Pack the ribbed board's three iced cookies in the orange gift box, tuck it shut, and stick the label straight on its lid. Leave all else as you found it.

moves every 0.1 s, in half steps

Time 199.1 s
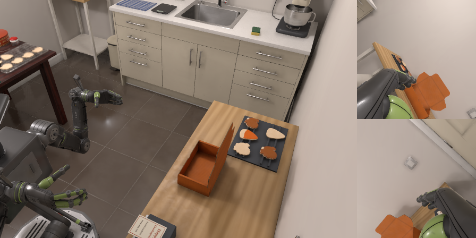C542 R422681380578499563563502422096t515488623i521606624m504606625r487607622l472604602e365709300 L422707510551488415414501449096t515512623i521394624m504394625r487393622l472396602e371785513

R500500497 L500498497
R500496497 L500496497
R500488497e500490500 L500488497e500490500
R502478499e500478500 L500478500e500478500
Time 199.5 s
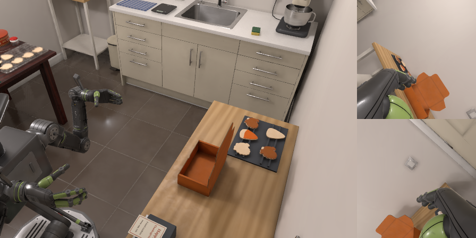C542 R422679380578499563563502422096t515488623i521606624m504606625r487607622l472604602e365709300 L422705510551488415414501449096t515512623i521394624m504394625r487393622l472396602e371785513

R502470499e500468500 L502468499e499468498
R500462497e500462500 L500460497e500462500
R499452498e501456502 L500452497e502456506
R500450497e501456502 L499450498e502454509
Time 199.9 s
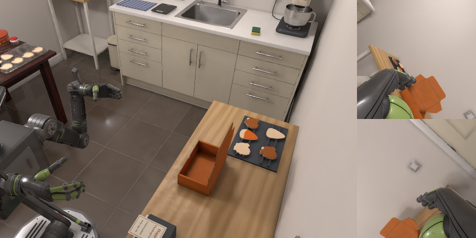C542 R422670380578499563563502422096t515488623i521606624m504606625r487607622l472604602e365700300 L422696510551488415414501449096t515512623i521394624m504394625r487393622l472396602e371776514

R500456497e500458500 L499454498e501458504
R499460498e500460500 L500458497e500460500
R499460498e500462500 L500460497e502462499
R500462497e500462500 L500460497e500462497
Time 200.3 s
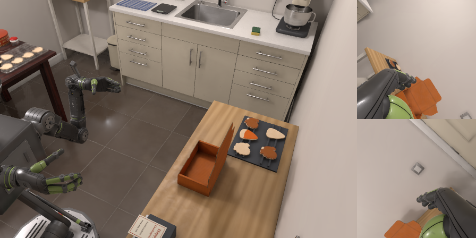C542 R422661380578499563563502422096t515488623i521606624m504606625r487607622l472604602e365691300 L422687510551488415414501449096t515512623i521394624m504394625r487393622l472396602e372767515

R500462497e500462500 L502460499e499460498
R499458498e500458500 L502458499e500458500
R499460498e500460500 L499460498e500460500
R500458497e500460500 L499456498e500460500
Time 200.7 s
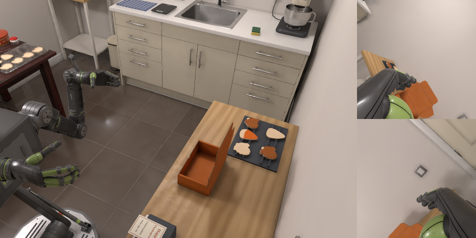C542 R422652380578499563563502422096t515488623i521606624m504606625r487607622l472604602e365682300 L422678510551488415414501449096t515512623i521394624m504394625r487393622l472396602e372758515

R500456497e500458500 L499456498e500458500
R500456497e500458500 L500456497e500458500
R499462498e500460500 L500460497e499460498
R499462498e500462500 L499460498e499462498
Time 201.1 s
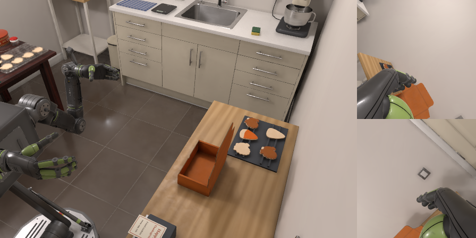C542 R422643380578499563563502422096t515488623i521606624m504606625r487607622l472604602e365673300 L422669510551488415414501449096t515512623i521394624m504394625r487393622l472396602e372749515

R499458498e500460500 L499456498e501460502
R499458498e500460500 L499456498e500460500
R499460498e500460500 L499460498e500460497
R500460497e500460500 L499460498e500460497
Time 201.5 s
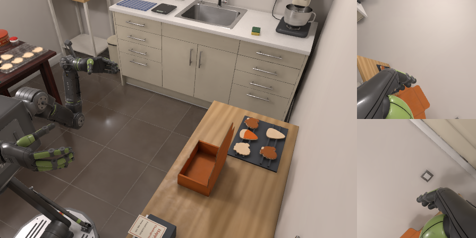C542 R423634380578499563563502422096t515488623i521606624m504606625r487607622l472604602e365664300 L422660510551488415414501449096t515512623i521394624m504394625r487393622l472396602e372740515

R500458497e500460500 L499456498e500460500
R497460497e500462500 L499460498e499462498
R497468497e499466498 L499468498e498466491
R499480498e499474498 L497478497e497476487
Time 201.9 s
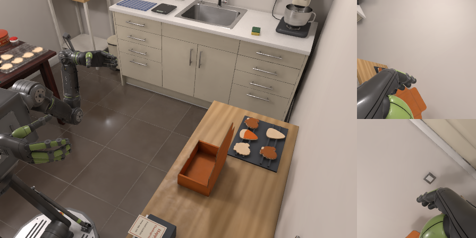C542 R423626380578499563563502422096t515488623i521606624m504606625r487607622l472604602e365656300 L422653510551488415414501449096t515512623i521394624m504394625r487393622l472396602e371732514

R499488498 L497488497
hold
hold
hold
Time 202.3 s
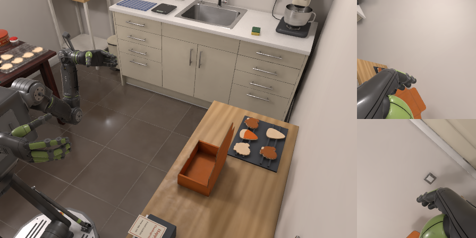C542 R423626380578499563563502422096t515488623i521606624m504606625r487607622l472604602e365654300 L422652510551488415414501449096t515512623i521394624m504394625r487393622l472396602e371731513

hold
hold
B501502500
B504508498
B508516497
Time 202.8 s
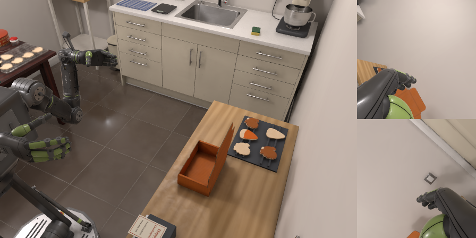C542 R423626380578499563563502422096t515488623i521606624m504606625r487607622l472604602e366654301 L423652510551488415414502449096t515512623i521394624m504394625r487393622l472396602e372730514

B512524496
B516531495
B519538493
R505500503 B522543492
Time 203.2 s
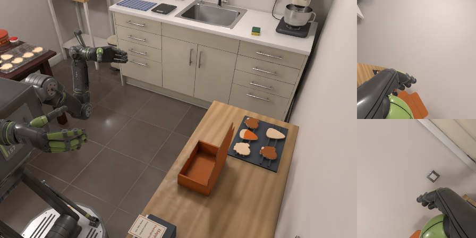C542 R433626389579499562562502421096t515488623i521606624m504606625r487607622l472604602e374654311 L435652520549488414413501450096t515512623i521394624m504394625r487393622l472396602e384730524

B524547491
B527552490
B529556490
B530559489
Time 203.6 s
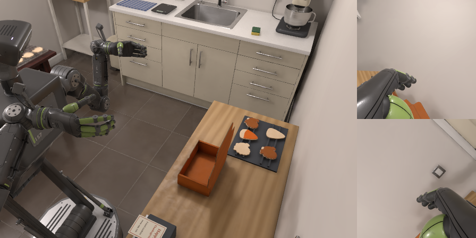C542 R450626404581499559559502419096t515488623i521606624m504606625r487607622l472604602e389654328 L456652534547488412412502453096t515512623i521394624m504394625r487393622l472396602e405730540

B531560489
B531560489
B531561489
B530560489
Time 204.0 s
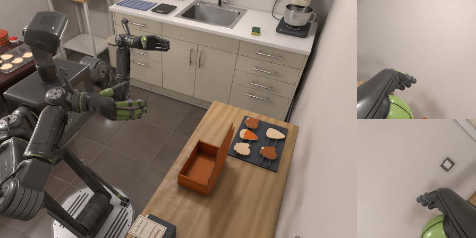C542 R469626420582499557557502418096t515488623i521606624m504606625r487607622l472604602e407654347 L478652550544488411410501455096t515512623i521394624m504394625r487393622l472396602e431730559

B529557489
B528555490
B526551491
B524546491
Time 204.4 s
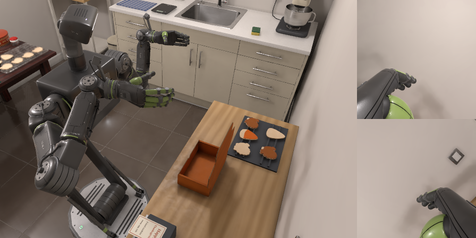C542 R491626437584499554554502416096t515488623i521606624m504606625r487607622l472604602e424654364 L505652566541488410409501459096t515512623i521394624m504394625r487393622l472396602e454730575

B521541492
B517535494
B514528495
B511521496
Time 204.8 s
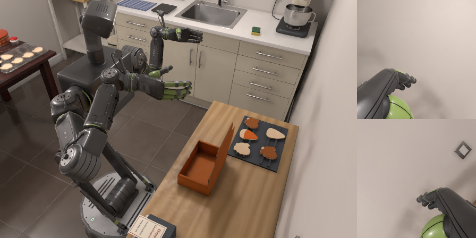C542 R503626445585499552552502415096t515488623i521606624m504606625r487607622l472604602e435654374 L519652575539488409408501460096t515512623i521394624m504394625r487393622l472396602e470730585

B507513497
B503506499
hold
hold
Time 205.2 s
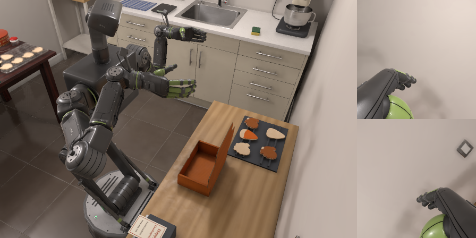C542 R507626448586499552552502414096t515488623i521606624m504606625r487607622l472604602e437654377 L524652577538488408408501461096t515512623i521394624m504394625r487393622l472396602e474730587

hold
hold
hold
hold
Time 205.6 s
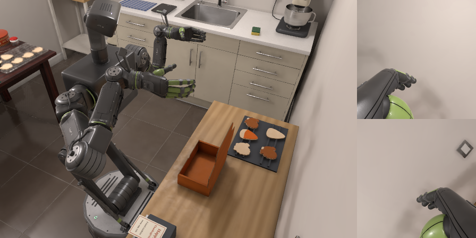C542 R506626448586499552552502414096t515488623i521606624m504606625r487607622l472604602e438654377 L524652577539488409408501461096t515512623i521394624m504394625r487393622l472396602e473730587

hold
hold
hold
Li499500500m500504500
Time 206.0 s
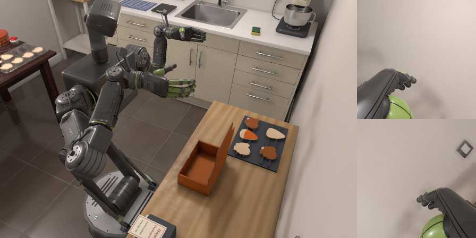C542 R506626448586499552552502414096t515488623i521606624m504606625r487607622l472604602e438654377 L524652577539488409408501461096t515512623i521394624m504394625r487393622l472396602e474730587

Li498500500m500524497r500516501l500505502
Li496500500m501550480r500543492l502529507
Li495500500m502554456r502562465l506557491
Lm502533457r503547448l507557463
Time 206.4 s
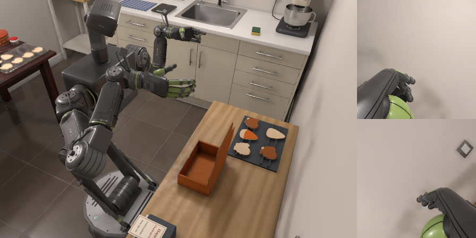C542 R506626448586499552552502414096t515488623i521606624m504606625r487607622l472604602e438654377 L524652577539488409408501461082t515512623i518395624m505435613r487427618l473416608e474730587

Lm501511475l504531455
Lm500502493r501503481l501507468
Lm500501495l500500490
Lr500499496l501500495
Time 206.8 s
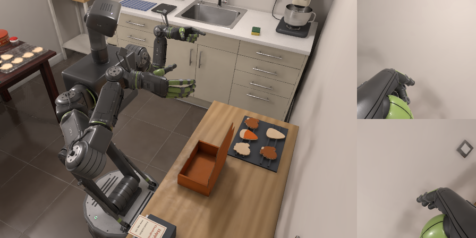C542 R506626448586499552552502414096t515488623i521606624m504606625r487607622l472604602e438654377 L524652577539488409408501461071t515512623i515396624m506456577r490461570l478461562e474730587

hold
R498502501501498502500 Lr500500498l500500498
R501506504504496505500 Lr500500499
R503508507506492508500
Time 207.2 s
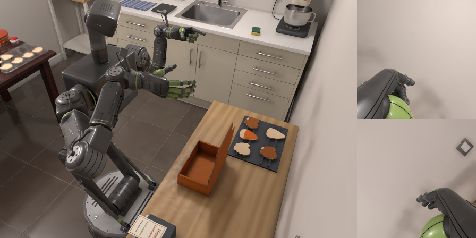C542 R506627448585500553553504415096t515488623i521606624m504606625r487607622l472604602e438655377 L524652577539488409408501461071t515512623i515396624m506456574r490460566l479461560e474730587

R503512510510490510500e496502498 Ll500499500
R503516513513488513500e495502497
R504520517515484516500e496506498
R503520520519482518500e496506498
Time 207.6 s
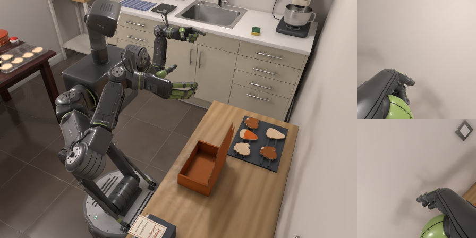C542 R508630452579502561560517422096t515488623i521606624m504606625r487607622l472604602e438656377 L524652577539488409408501461071t515512623i515396624m506456574r490460566l478461559e474730587

R503522523522480521500e496506498
R498522527526478523500e496508498
R495522529530476525500e493508498
R492516532534476526500e496508498
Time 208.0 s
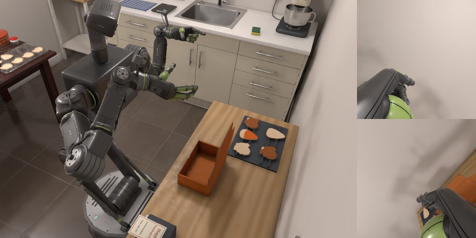C542 R508636459568502574566542438096t515488623i521606624m504606625r487607622l472604602e437657376 L524652577539488409408501461071t515512623i515396624m506456574r490460566l478461560e474730587

R489510534541474529500e497510500
R485504535548474531500e493514495
R482496532551474531500e493512498
R478484530555474533500e492512496
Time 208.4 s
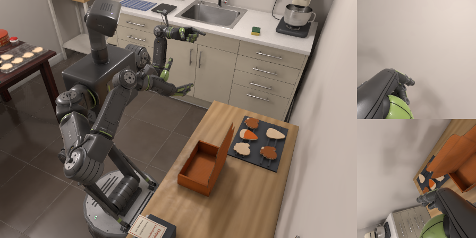C542 R504636467553488584562573471096t515488623i521606624m504606625r487607622l472604602e436660375 L524652577539488409408501461071t515512623i515396624m506456574r490460566l478461560e473730587

R477470526560474534500e493512498
R479458519564476535500e491512495
R482448509570476536500e489514496
R485436497574478538500e491518495 Le503500500
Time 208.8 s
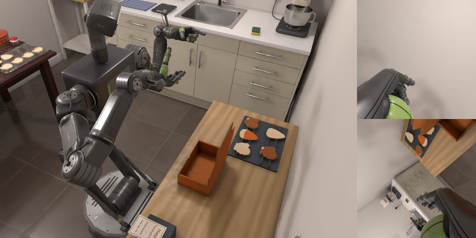C542 R500627472545460580539589523096t515488623i521606624m504606625r487607622l472604602e434662375 L524652577539488409408501461071t515512623i515396624m506456574r490460566l478461560e473730587

R491426482580480539500e492518496
R499418467583482539500e492516496
R510416448587484541500e489514496
R518418429588488542500e490516498
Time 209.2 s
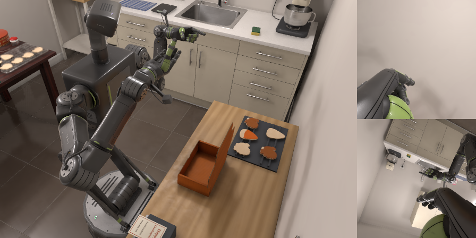C542 R501608464553433551507564577096t515488623i521606624m504606625r487607622l472604602e432665374 L524652577539488409408501461071t515512623i515396624m506456574r490460566l478461560e474730587

R527424412589490544500e489520496
R537434396592490544500e489520496
R546448381593492543500e490518498
R551468372592496544500
